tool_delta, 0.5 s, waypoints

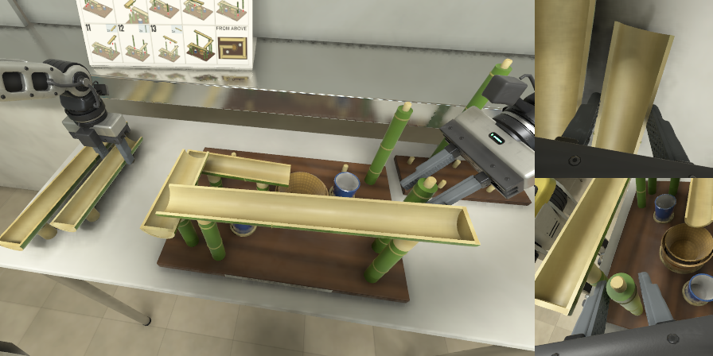R 219 308 216, -69 70 -21, -29 0 96, 34. L -367 469 439, -1 100 0, 99 1 -15, 51. Base. Head 8 52. Camera 512, 0 78 62, 100 0 0

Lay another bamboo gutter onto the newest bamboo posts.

R501500482500500500500 L500500481500500500490 E500500
